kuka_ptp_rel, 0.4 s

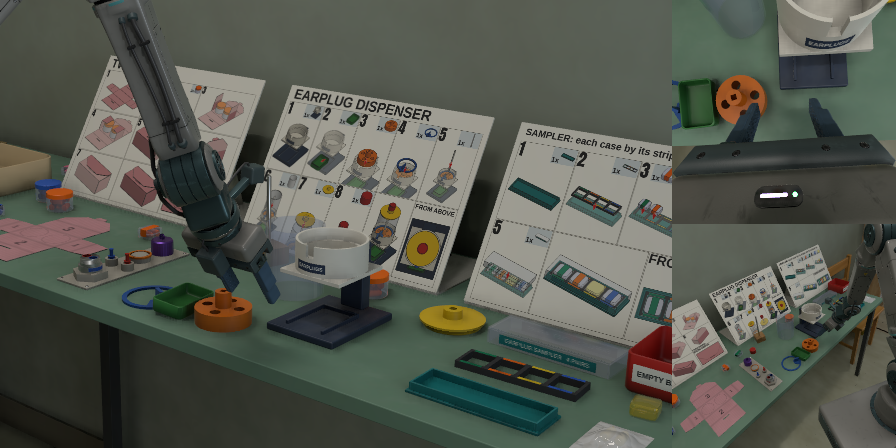R joints 6 34 -5 126 108 24 38, 560 -13 79, 48 26 -84, 48 -88 0, 63. Torso joints 519. Camera -6 -1369 623, 44 85 -29, 89 -45 3

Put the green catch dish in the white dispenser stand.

PTP_REL {A1 -13.17, A2 -3.74, A3 -3.04, A4 10.55, A5 20.55, A6 0.92, A7 -13.11}
